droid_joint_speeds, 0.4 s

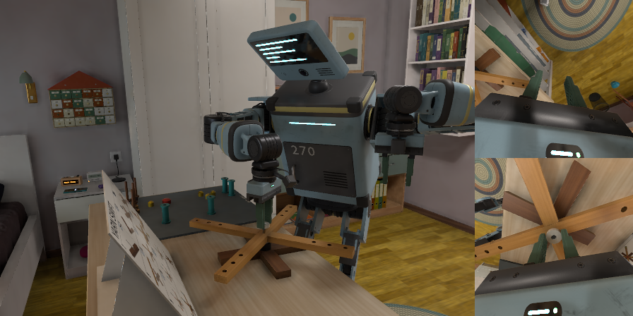R joints 115 3 -93 68 -89 88 -25, 548 22 100, 0 -2 -100, 100 0 0, 29. L joints 139 71 -98 127 -75 97 -118, 377 322 214, 1 0 -100, -10 99 0, 44. Torso joints 428. Base. Camera 1341 469 482, -81 -54 -22, -55 84 -3

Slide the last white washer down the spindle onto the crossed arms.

[-0.01, 0.00, -0.01, 0.00, -0.01, -0.01, 0.00, 0.81, 0.00, 0.00, 0.00, 0.00, 0.00, 0.00, 0.00, 0.60, 0.000, 0.000, 0.000, 0.000]
